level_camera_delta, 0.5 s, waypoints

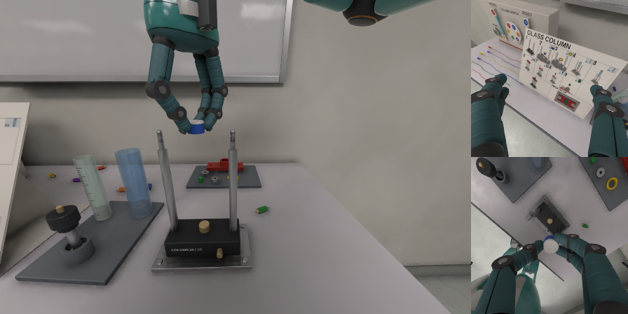R -60 35 237, 0 100 1, 61 -1 79, 15, tips 0 -16 145, 12 15 146, -12 16 146. L -531 -44 77, -44 53 73, 86 1 51, 126, tips 0 75 145, 12 -74 147, -12 -74 147. Base. Head -41 21. Camera 1059, 0 36 93, 100 0 0

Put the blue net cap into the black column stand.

R499618500500500500486t500515494i500490497m500488495 L500500500 B500500500 E501500
